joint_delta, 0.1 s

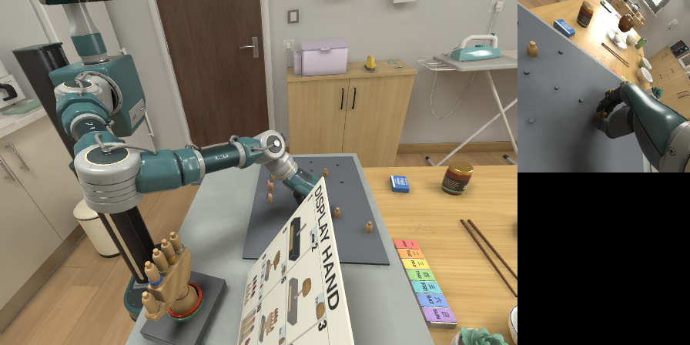R joints 75 60 -88 94 49 -58 61, 620 -309 25, 1 -1 -100, 97 -26 1, 8, tips 15 34 124, 24 58 125, 6 56 124, -10 40 61, -21 39 55. Torso joints 646. Base. Camera 498 -838 513, -1 83 -55, 100 -5 -9

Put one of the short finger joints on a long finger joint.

R504501502504503494498492t501506498i499494498m500499500r500500498l500500499 B500500500
